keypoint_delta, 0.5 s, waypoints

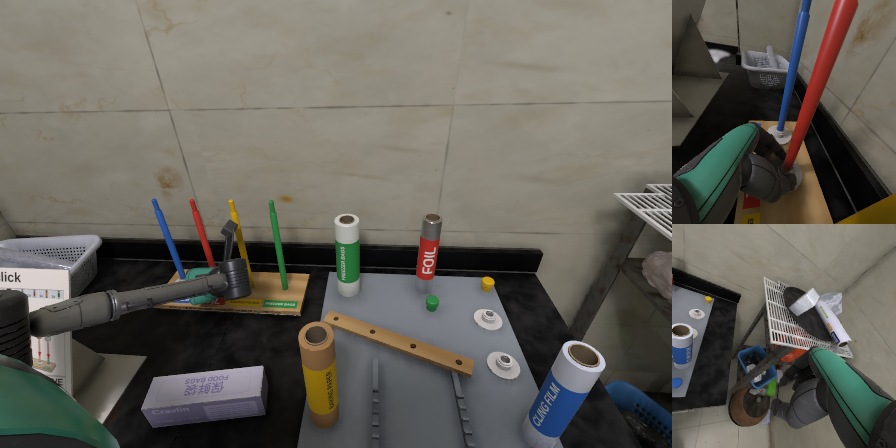R 436 230 77, 0 100 0, 60 0 80, 11, tips 14 28 124, 15 65 125, 7 44 74, -10 41 66, -22 39 60. L -311 524 597, -3 70 71, 100 0 5, 11, tips 15 -29 124, 15 -65 125, 7 -45 62, -10 -43 56, -22 -41 51. Base. Head 29 28. Camera 1361, -2 54 84, 100 4 0

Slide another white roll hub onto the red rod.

R500500500497500496503500503t499500500i500500501m500500500r500500499l500500500 L500501499496500499505500499t500501500i500500500m500500500r500500500l500500500 B500500500
